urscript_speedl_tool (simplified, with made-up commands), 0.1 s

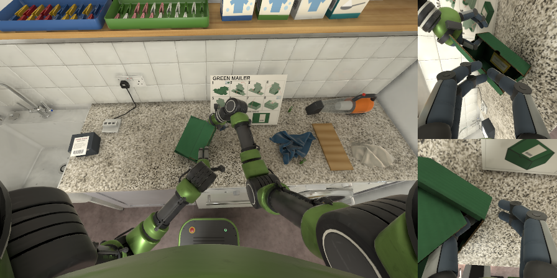R 36 772 514, -4 97 25, 98 -1 18, 24, tips 0 -14 141, 12 27 146, -12 27 146. L -21 699 329, 0 48 88, 1 88 -48, 3, tips 0 8 145, 12 -18 148, -12 -7 143. Base. Head 0 60. Camera 895, 0 87 50, 100 0 0

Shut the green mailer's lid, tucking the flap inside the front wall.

right: speedl(in_tool([-0.042, -0.023, 0.129, -0.02, -0.06, -0.01]), a=5)
right: rq_move(210)
right: set_thumb([0.000, -0.026, 0.014])
right: set_index([0.000, 0.000, 0.000])
right: set_middle([0.000, 0.000, 0.000])
left: speedl(in_tool([0.000, 0.000, 0.000, 0.00, 0.00, 0.00]), a=5)
left: rq_move(255)
left: set_thumb([0.000, 0.000, 0.000])
left: set_index([0.000, -0.008, 0.013])
left: set_middle([0.000, 0.021, -0.011])
set_base([0.000, 0.000, 0.00])
set_head([0.00, 0.00])
